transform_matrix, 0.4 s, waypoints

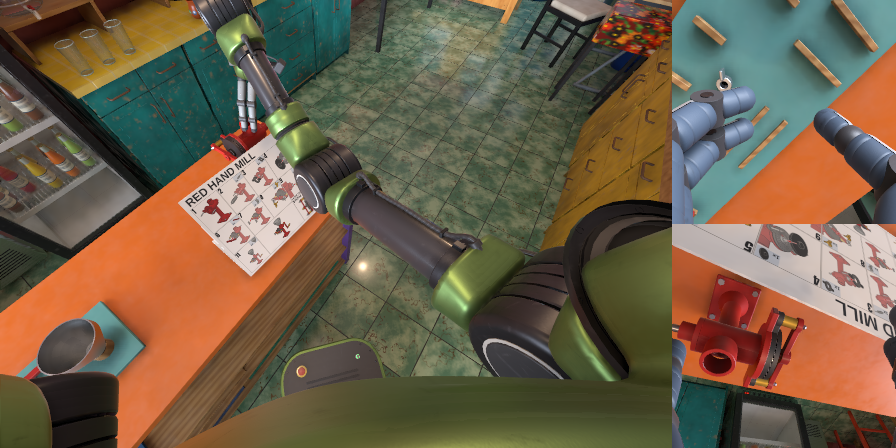R 728 43 346, -9 9 -99, -93 34 12, 126, tips 0 -75 146, 12 74 147, -12 74 147. L 8 945 148, -2 13 -99, 18 98 12, 38, tips 0 28 146, 12 -26 146, -12 -27 147. Base. Camera 104 -16 782, 49 -11 -87, -23 -97 0
right matrix: -0.350 -0.932 -0.095 0.728 -0.935 0.343 0.088 0.043 -0.050 0.119 -0.992 0.346; gripper: 0.126; thumb: 0.000 -0.075 0.146; index: 0.012 0.074 0.147; middle: -0.012 0.074 0.147
left matrix: -0.984 0.177 -0.021 0.008 0.173 0.977 0.126 0.945 0.043 0.120 -0.992 0.148; gripper: 0.038; thumb: 0.000 0.028 0.146; index: 0.012 -0.026 0.146; middle: -0.012 -0.027 0.147
base: 0.000 0.000 0.000

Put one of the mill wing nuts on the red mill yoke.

right matrix: -0.357 -0.930 -0.087 0.720 -0.933 0.349 0.093 0.053 -0.056 0.114 -0.992 0.350
left matrix: -0.983 0.183 -0.014 0.002 0.180 0.977 0.117 0.951 0.035 0.113 -0.993 0.141
base: 0.007 -0.008 0.000
